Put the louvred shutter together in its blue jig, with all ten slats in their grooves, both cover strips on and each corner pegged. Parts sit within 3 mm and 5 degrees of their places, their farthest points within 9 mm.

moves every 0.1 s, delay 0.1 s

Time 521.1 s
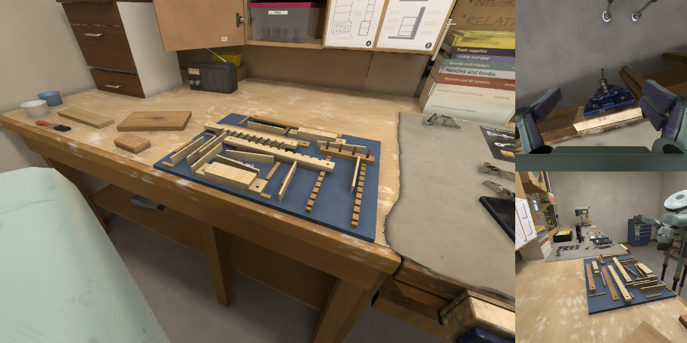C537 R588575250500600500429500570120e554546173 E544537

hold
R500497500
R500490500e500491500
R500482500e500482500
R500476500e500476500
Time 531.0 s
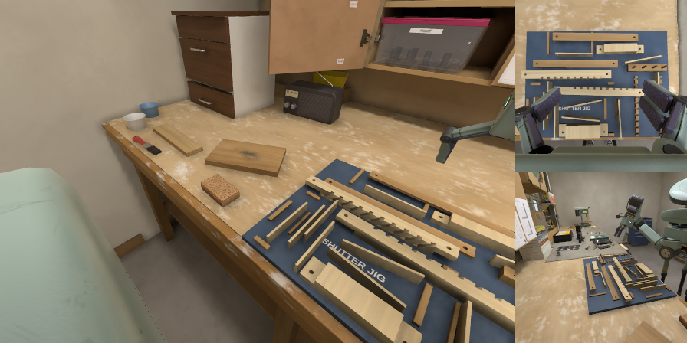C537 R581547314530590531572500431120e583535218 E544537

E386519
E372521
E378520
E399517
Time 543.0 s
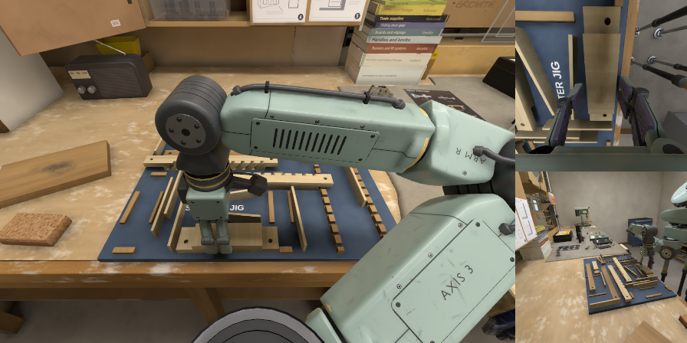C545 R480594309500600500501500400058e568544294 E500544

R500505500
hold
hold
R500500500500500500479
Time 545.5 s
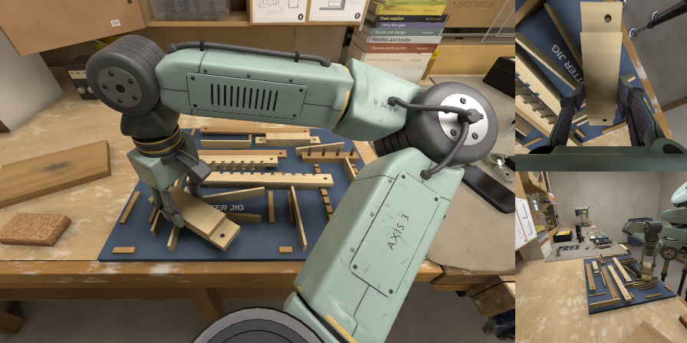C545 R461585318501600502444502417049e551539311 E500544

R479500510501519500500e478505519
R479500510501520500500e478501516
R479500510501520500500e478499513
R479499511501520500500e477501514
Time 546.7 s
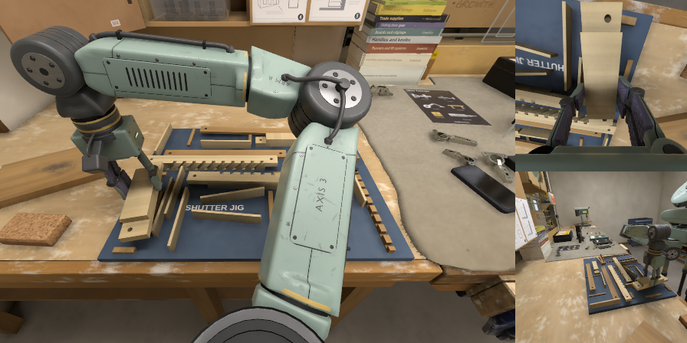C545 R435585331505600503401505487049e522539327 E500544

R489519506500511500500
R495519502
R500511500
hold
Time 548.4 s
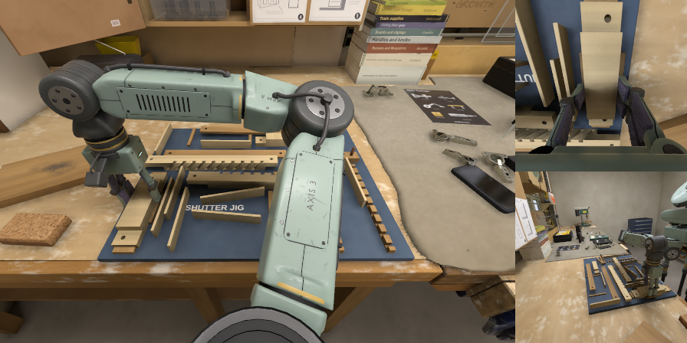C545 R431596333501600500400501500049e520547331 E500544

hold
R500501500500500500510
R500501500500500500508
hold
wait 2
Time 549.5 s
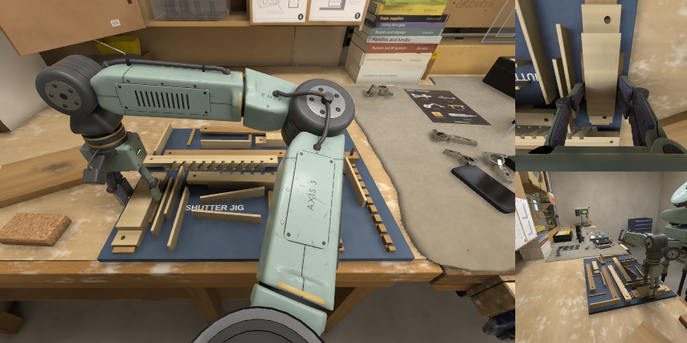C545 R431594333501600500400501500058e520546331 E500544

R520480504500513500500e518487488
R527491506500517500500e526492487
R530499506500519500500e529497487
R531500507500519500500e529497486
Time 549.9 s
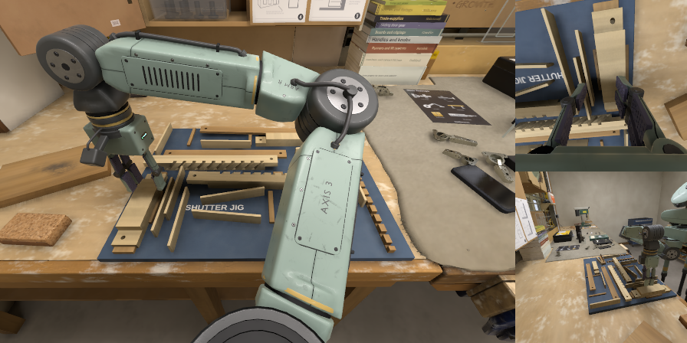C545 R439585334500600500401500516044e527541326 E500544

R531501506500519500500e528498485
R530500506499519500500e526498485
R531500507499519500500e526499484
R531500507500519500500e525498483
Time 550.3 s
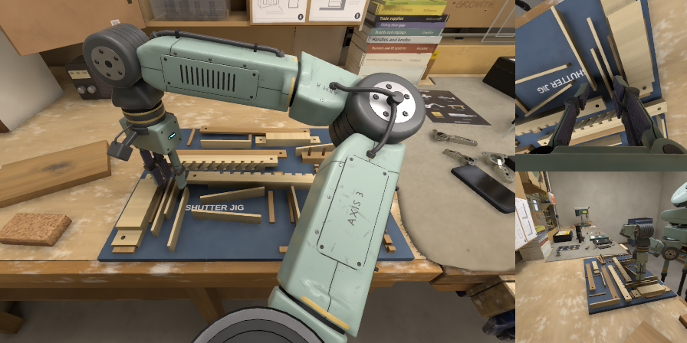C545 R452585337500600500409500542040e539540320 E500544

R530500506500519499500e523497482
R530500506500519499500e522497481
R530500506500519500500e522498480
R531500507500519500500
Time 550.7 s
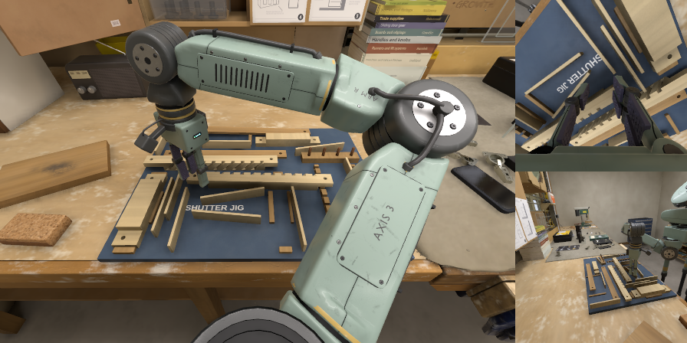C545 R464585340500600500424500565040e549540313 E500544

R531500507500519500500
R531500507500519499500
R531500506500519499500
R530500506500519500500
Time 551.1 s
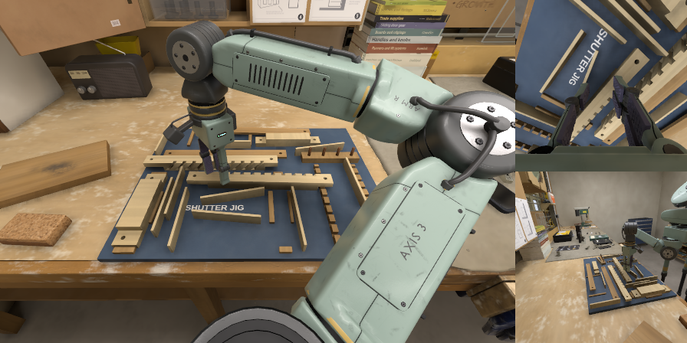C545 R477585342500600500445500583040e558540304 E500544

R531500506500519500500e517510486
R530500507500519500500e516514489
R530500507500519500500
R531500507500519499500
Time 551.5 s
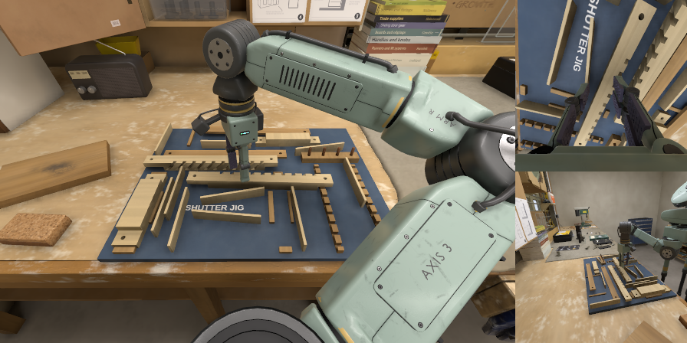C545 R489585345500600500469500595040e565543298 E500544

R531501506500518499500
R528504506500518500500
R522509505500514500500
R512512502500508500500
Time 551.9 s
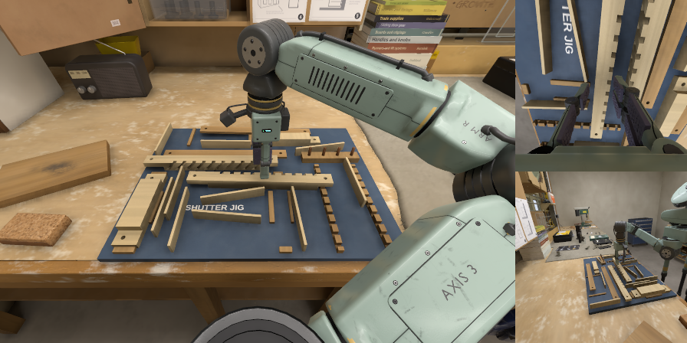C545 R502586348500600500496500600040e570544291 E500544

R504509501
hold
R500500500
hold
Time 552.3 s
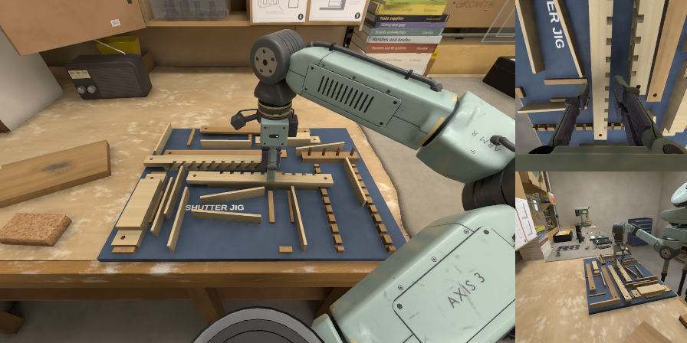C545 R505589348500600500503500600040e571545289 E500544

R500501500
R501504500
R501508499
R501512499
R500513500
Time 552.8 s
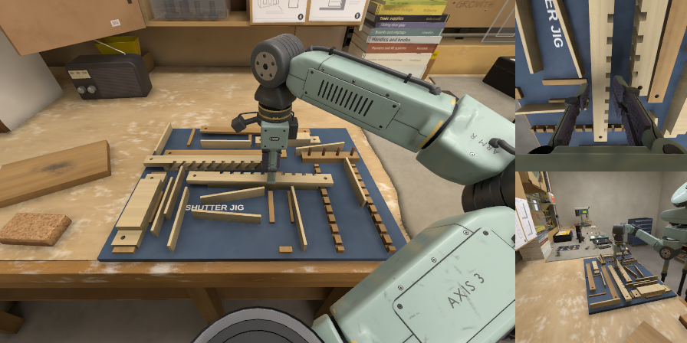C545 R506591348500600500503500600040e572546289 E500544

R500512501
R500509500e501500499
R500506499
hold
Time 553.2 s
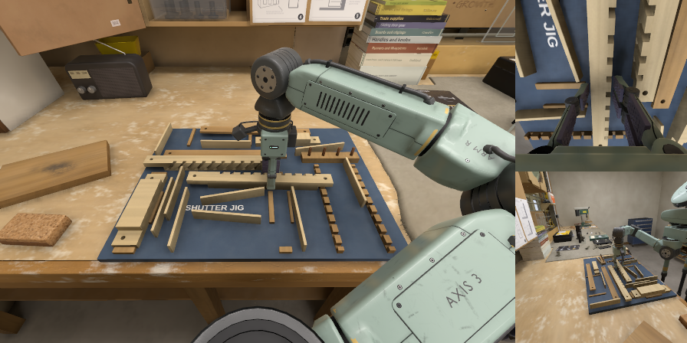C545 R506596348500600500503500600040e573548289 E500544

hold
R500500501500500500479
hold
hold
hold
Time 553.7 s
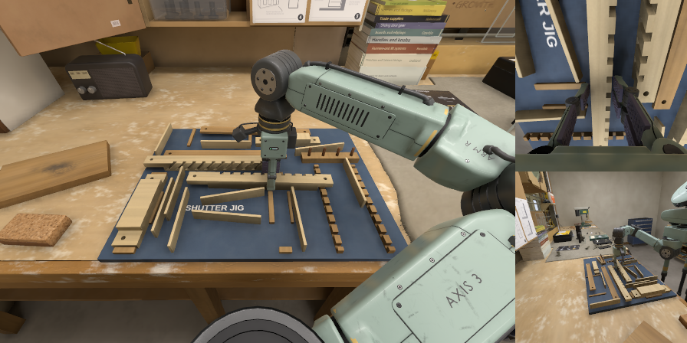C545 R506597348500600500503500600036e573548289 E500544

hold
hold
hold
hold
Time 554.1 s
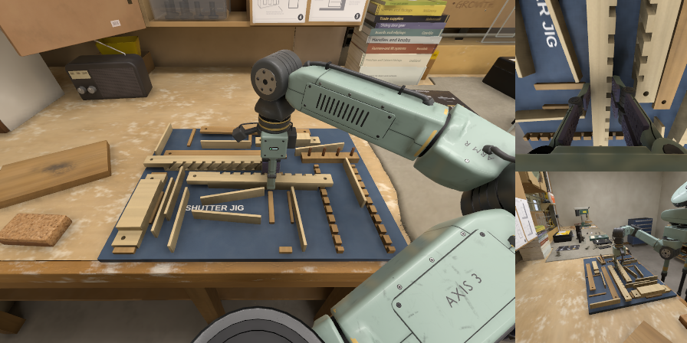C545 R506597348500600500503500600032e573548289 E500544

R500493500
R499485503
R496476513501500500500
R494473526
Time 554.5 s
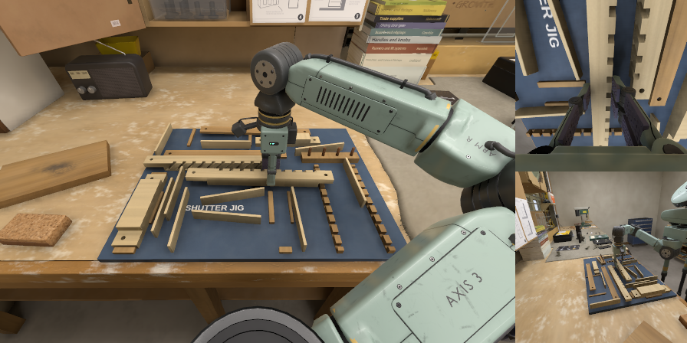C545 R505593349500600500503500600032e572547289 E500544

R491480540501500500500
R489493547502499500500
R487499552e474499533
R487500551503499500500e473500531
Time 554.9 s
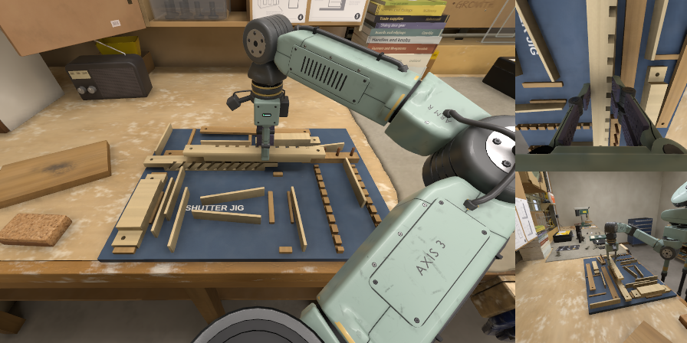C545 R501586366500600501502499600032e564544300 E500544

R488500551e471501531
R488501551503500500500e470504531
R488501552503500500500e467505531
R487500553503499500500e463506530
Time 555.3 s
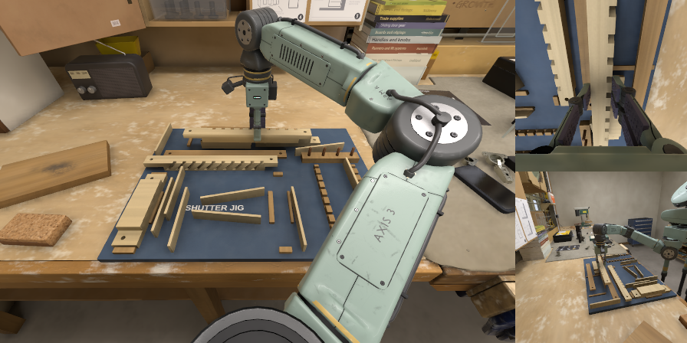C545 R497586387500600503502497600032e552544313 E500544

R487500553503499500500e459506529
R488500552503499500500e456506527
R488501551
R488504550503500500500
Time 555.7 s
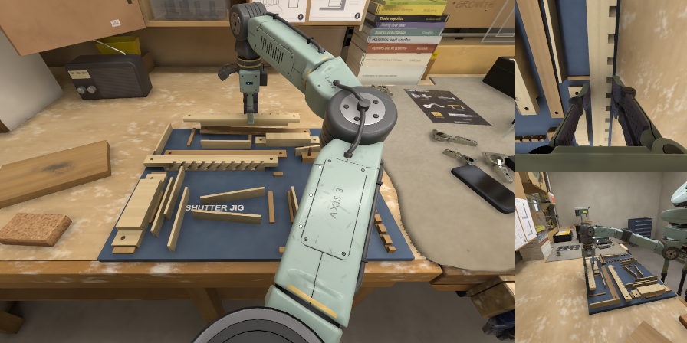C545 R491586408500600505500495600032e535547326 E500544

R490517541501500499500
R493529529498499499500
R497530516497499499500
R499523506497500500500
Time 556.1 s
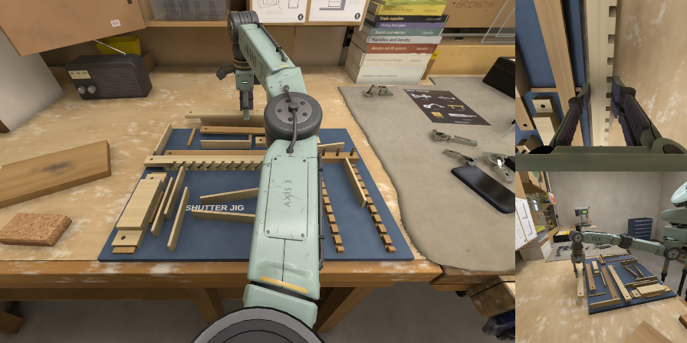C545 R488594423500600503499497600032e512553335 E500544

R501511501
hold
R500500500
hold
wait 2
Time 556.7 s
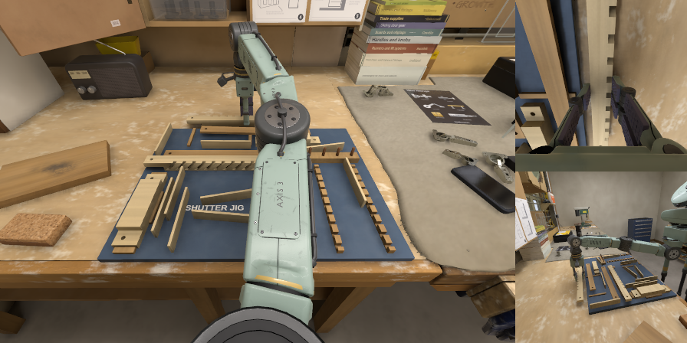C545 R488599424500600502500498600032e508557337 E500544

R499502500
R499504500
R500505500
R501503500
R500501500
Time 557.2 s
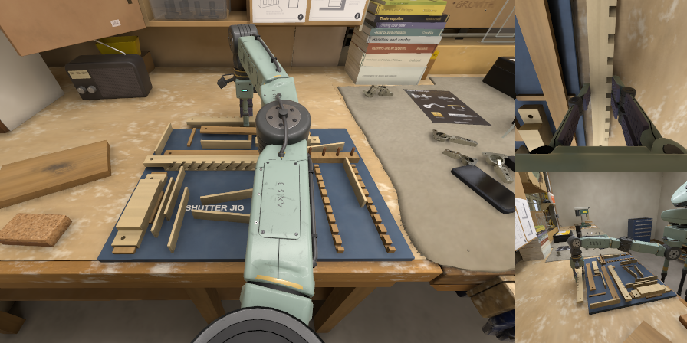C545 R488600424500600502500498600032e509558337 E500544

hold
hold
R500501500500500500510
R500501500500500500505
hold
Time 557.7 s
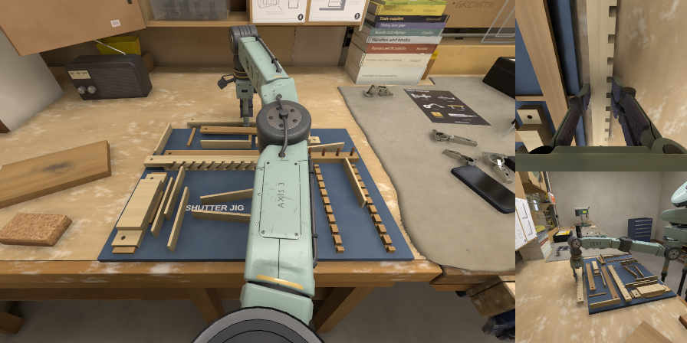C545 R488600424500600502500498600033e509558337 E500544

hold
hold
hold
R500492500501500500500
R502483499502500500500
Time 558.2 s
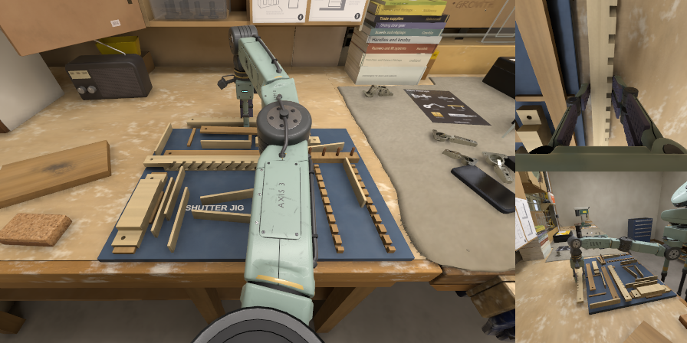C545 R488601424500600502500498600037e509558337 E500544

R510474494503500500500e519483492
R520472488503500500505
R533481479
R542492472499500500500
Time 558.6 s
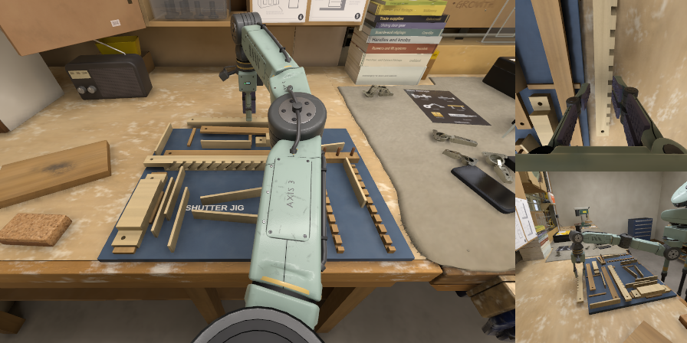C545 R491592421500600505500495600037e516552334 E500544

R547500469
R548500469497500501500e550496474
R548500469e545495473
R548500468497499500500e541496472
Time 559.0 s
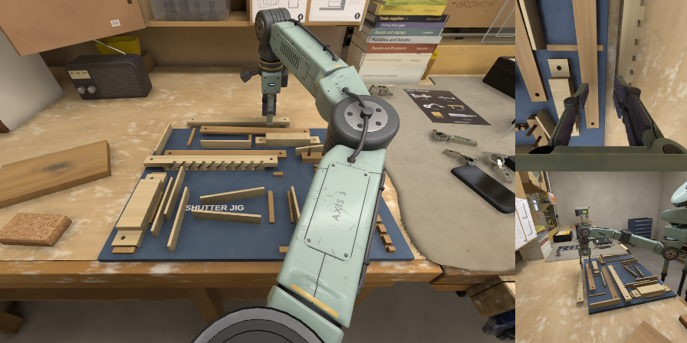C545 R509589410500600505500495600042e539550324 E500544

R546501469497499500500e536498473
R544500472497500500500
R535500478
R522500485498500500500
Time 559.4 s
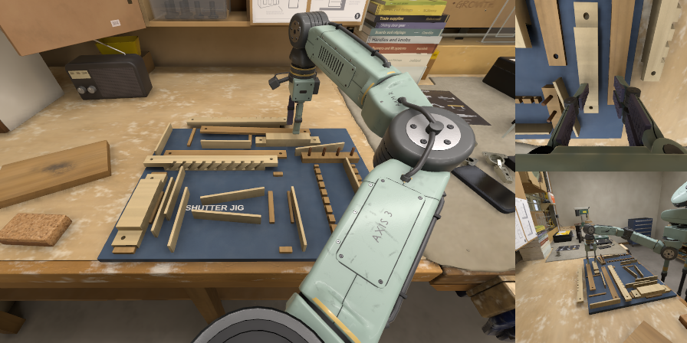C545 R528589397500600501499499600042e555549312 E500544

R510501493
hold
hold
hold
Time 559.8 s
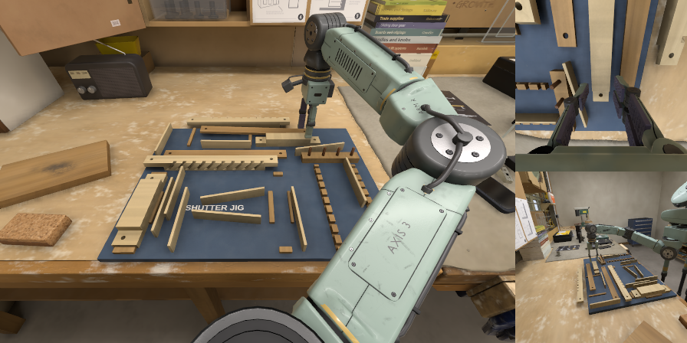C545 R534590393500600500499500600042e559549309 E500544

R500504500
R501508500
R501512499
R500512500
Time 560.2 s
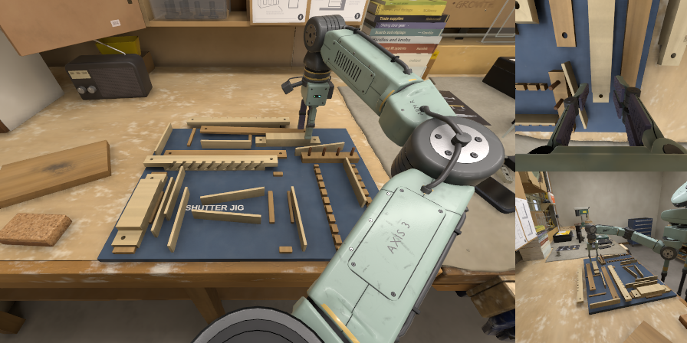C545 R534591393500600500499500600042e559550309 E500544

R499512500
R500510500
R500506500
hold
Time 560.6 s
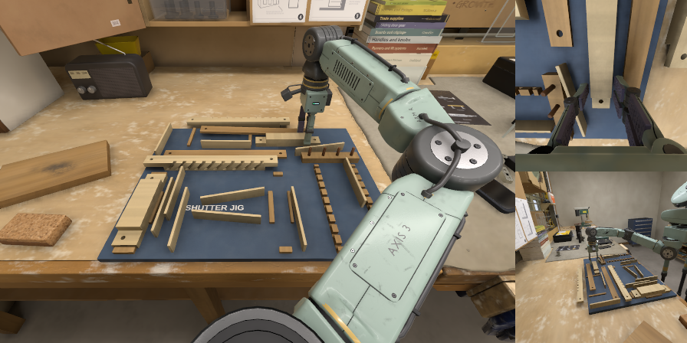C545 R534596393500600500499500600042e561552308 E500544

hold
R500500500500500500479
hold
hold
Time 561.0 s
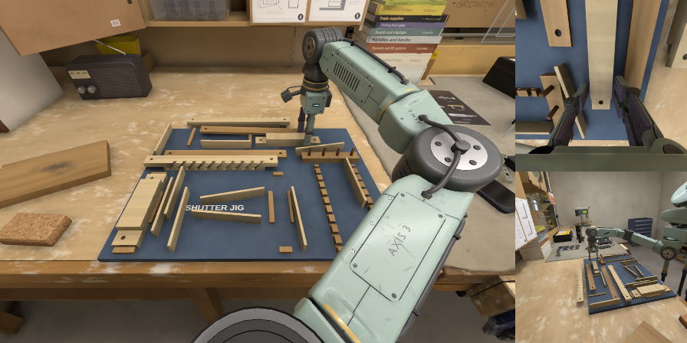C545 R534596393500600500499500600041e561553309 E500544

hold
hold
hold
hold
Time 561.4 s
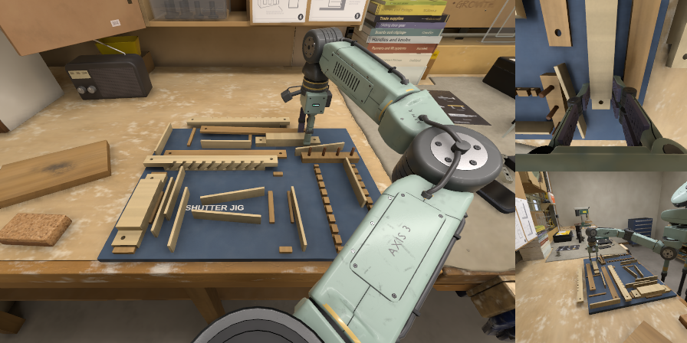C545 R534596393500600500499500600034e561553309 E500544

hold
R500492500500499500500e498493499
R499483499500497500500e496489499
R495477497501492500500e497489497
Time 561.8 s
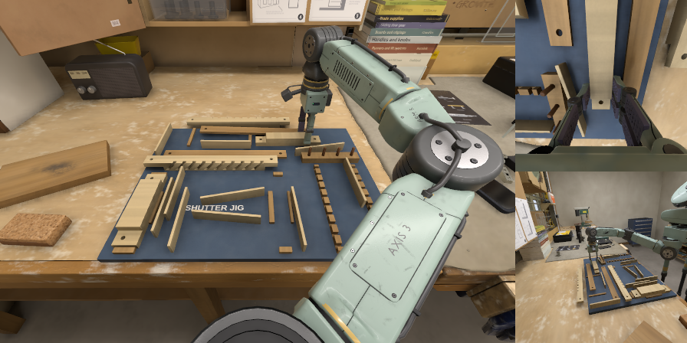C545 R534595393500600500498500600033e560552308 E500544

R492478495501486500500e497491498
R491485495501482500500e499494498
R490491495501481500500
R490497494501481500500
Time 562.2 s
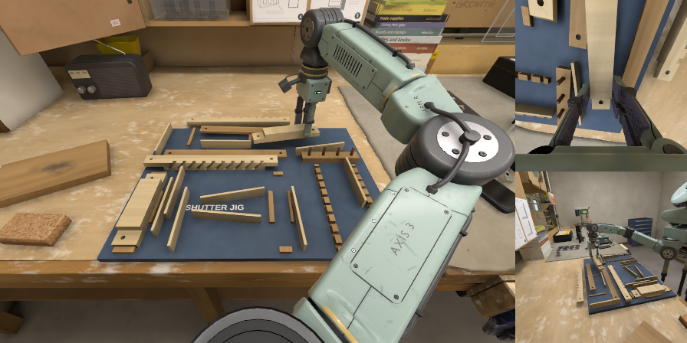C545 R531587391501600501478499597033e559548308 E500544

R490499493500481501500
R490500492500480501500
R490499491501480501500
R490500488501480500500e507501493
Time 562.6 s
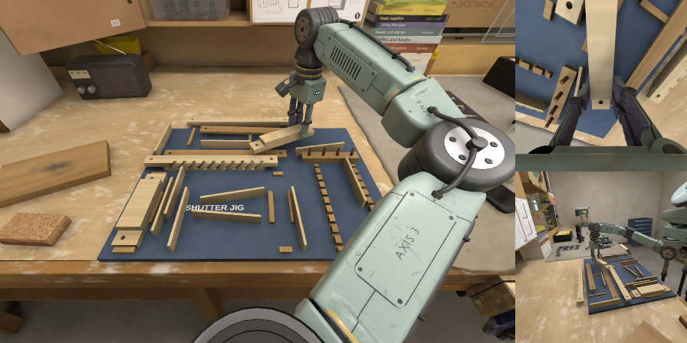C545 R527587388500600502452498587033e561549307 E500544

R490500485501481500500e508500491
R490500482500481501500e509501489
R489500479500480501500
R490499477500481501500
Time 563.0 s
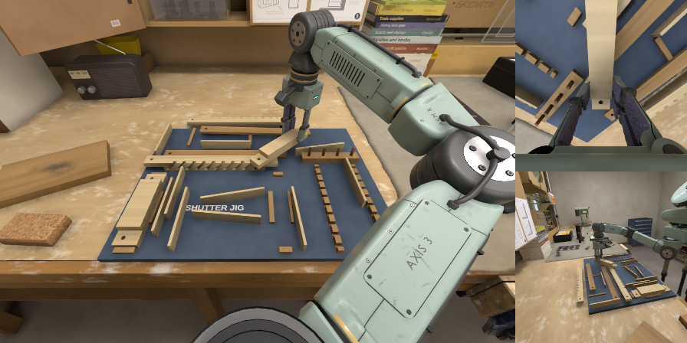C545 R523587382498600504429496570033e564550303 E500544

R490499475500481501500
R490500472500481501500
R490500470500481501500
R490500467500481501500e512505484
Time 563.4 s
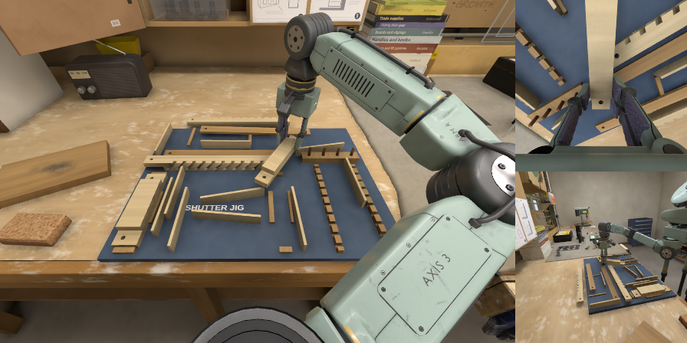C545 R519587371497600504413495548033e569552298 E500544

R490499464500480501500e512497478
R490499464500481501500e510490475
R490500464500481501500e510495477
R490504464499481502500e511506482
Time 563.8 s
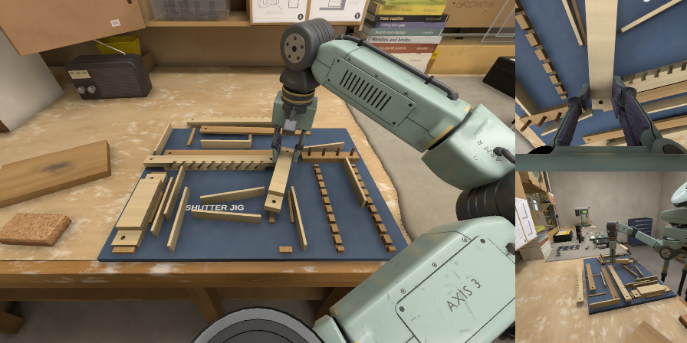C545 R514586356495600504403494522033e574551289 E500544

R491508466499482502500e510513487
R494513476499487501500e508513491
R496516487499493500500
R499511496
